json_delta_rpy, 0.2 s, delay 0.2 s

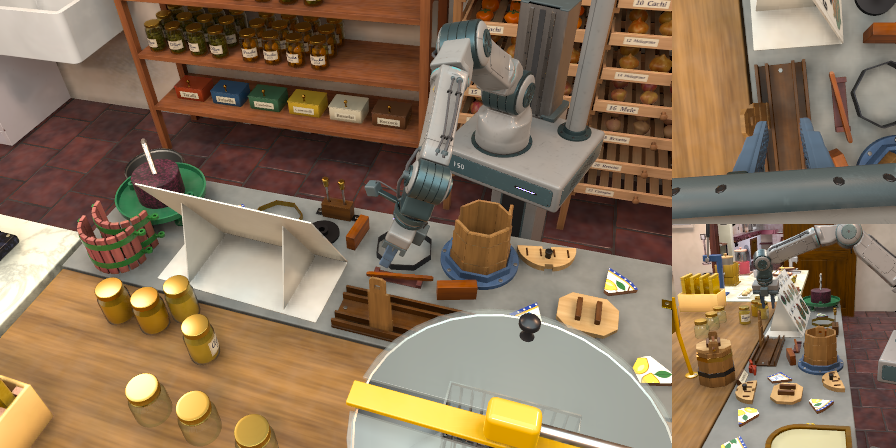R 689 60 213, 11 -33 -94, -95 -30 0, 32. Base. Camera 1406 584 1127, -54 -50 -68, -62 78 -8

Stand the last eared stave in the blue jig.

{"arm": {"position": {"x": 9.6, "y": 1.1, "z": 0.0}}}
